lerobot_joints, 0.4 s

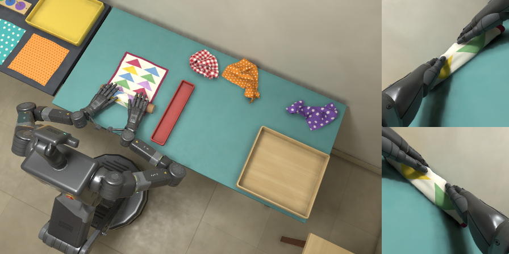R joints 51 43 -75 131 -13 -74 75, 473 -81 -12, 51 10 -85, 84 17 52, 29, tips 56 104 74, 26 144 97, 4 153 102, -18 145 97, -40 123 85. L joints 42 42 -67 133 -16 -73 69, 459 83 -16, 51 -11 -85, -83 19 -52, 29, tips 56 -104 74, 27 -144 97, 4 -153 102, -18 -145 98, -40 -123 85. Torso joints 188. Base. Camera 75 -577 1626, 26 11 -96, 42 -91 1
{"right_j1.pos": 51.1, "right_j2.pos": 42.5, "right_j3.pos": -75.0, "right_j4.pos": 131.2, "right_j5.pos": -13.3, "right_j6.pos": -74.2, "right_j7.pos": 75.1, "right_grip.pos": 31, "right_thumb_x.pos": 55.8, "right_thumb_y.pos": 103.9, "right_thumb_z.pos": 73.9, "right_index_x.pos": 26.5, "right_index_y.pos": 143.7, "right_index_z.pos": 96.7, "right_middle_x.pos": 4.4, "right_middle_y.pos": 153.1, "right_middle_z.pos": 101.5, "right_ring_x.pos": -17.7, "right_ring_y.pos": 144.9, "right_ring_z.pos": 97.4, "right_little_x.pos": -39.7, "right_little_y.pos": 122.9, "right_little_z.pos": 85.5, "left_j1.pos": 41.7, "left_j2.pos": 41.8, "left_j3.pos": -67.5, "left_j4.pos": 133.3, "left_j5.pos": -15.9, "left_j6.pos": -72.8, "left_j7.pos": 69.0, "left_grip.pos": 31, "left_thumb_x.pos": 55.9, "left_thumb_y.pos": -104.0, "left_thumb_z.pos": 74.2, "left_index_x.pos": 27.0, "left_index_y.pos": -143.5, "left_index_z.pos": 96.6, "left_middle_x.pos": 4.1, "left_middle_y.pos": -153.2, "left_middle_z.pos": 101.9, "left_ring_x.pos": -17.8, "left_ring_y.pos": -144.7, "left_ring_z.pos": 97.7, "left_little_x.pos": -40.1, "left_little_y.pos": -123.3, "left_little_z.pos": 84.6, "t1.pos": 187.7, "forward.pos": 0.0, "left.pos": 0.0, "turn_left.pos": 0.0}

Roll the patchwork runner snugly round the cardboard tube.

{"right_j1.pos": 51.8, "right_j2.pos": 42.3, "right_j3.pos": -74.4, "right_j4.pos": 129.9, "right_j5.pos": -12.0, "right_j6.pos": -73.2, "right_j7.pos": 74.9, "right_grip.pos": 30, "right_thumb_x.pos": 55.5, "right_thumb_y.pos": 104.4, "right_thumb_z.pos": 74.4, "right_index_x.pos": 26.4, "right_index_y.pos": 143.7, "right_index_z.pos": 96.6, "right_middle_x.pos": 4.4, "right_middle_y.pos": 153.1, "right_middle_z.pos": 101.5, "right_ring_x.pos": -17.8, "right_ring_y.pos": 145.0, "right_ring_z.pos": 97.3, "right_little_x.pos": -40.0, "right_little_y.pos": 124.3, "right_little_z.pos": 83.1, "left_j1.pos": 41.5, "left_j2.pos": 41.8, "left_j3.pos": -67.4, "left_j4.pos": 133.1, "left_j5.pos": -15.5, "left_j6.pos": -72.6, "left_j7.pos": 69.4, "left_grip.pos": 30, "left_thumb_x.pos": 55.9, "left_thumb_y.pos": -104.3, "left_thumb_z.pos": 74.3, "left_index_x.pos": 26.6, "left_index_y.pos": -143.3, "left_index_z.pos": 96.8, "left_middle_x.pos": 4.0, "left_middle_y.pos": -153.3, "left_middle_z.pos": 101.8, "left_ring_x.pos": -17.6, "left_ring_y.pos": -143.7, "left_ring_z.pos": 98.3, "left_little_x.pos": -39.2, "left_little_y.pos": -120.1, "left_little_z.pos": 87.9, "t1.pos": 187.4, "forward.pos": 0.0, "left.pos": 0.0, "turn_left.pos": 0.0}
